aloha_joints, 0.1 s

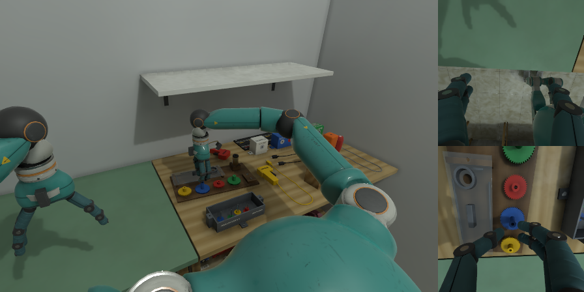R joints 136 45 -91 74 -71 85 56, 600 -53 78, 0 1 -100, -100 0 0, 22, tips 0 -20 146, 12 19 147, -12 19 147. L joints 155 112 -86 121 -60 112 -43, 361 361 221, 0 0 -100, 0 -100 0, 126, tips 0 75 145, 12 -74 147, -12 -74 147. Torso joints 292. Base. Camera -94 239 617, 78 -41 -48, -46 -89 2
[2.707, 1.950, -1.507, 2.111, -1.042, 1.957, -0.759, 1.00, 0.000, 0.075, 0.145, 0.012, -0.074, 0.147, -0.012, -0.074, 0.147, 2.365, 0.782, -1.596, 1.288, -1.247, 1.489, 0.980, 0.17, 0.000, -0.020, 0.146, 0.012, 0.019, 0.147, -0.012, 0.019, 0.147, 0.292, 0.000, 0.000, 0.000]

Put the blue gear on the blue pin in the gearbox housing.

[2.707, 1.950, -1.507, 2.110, -1.042, 1.957, -0.759, 1.00, 0.000, 0.075, 0.145, 0.012, -0.074, 0.147, -0.012, -0.074, 0.147, 2.358, 0.785, -1.598, 1.296, -1.253, 1.479, 0.983, 0.17, 0.000, -0.020, 0.145, 0.012, 0.019, 0.146, -0.012, 0.019, 0.146, 0.292, 0.000, 0.000, 0.000]
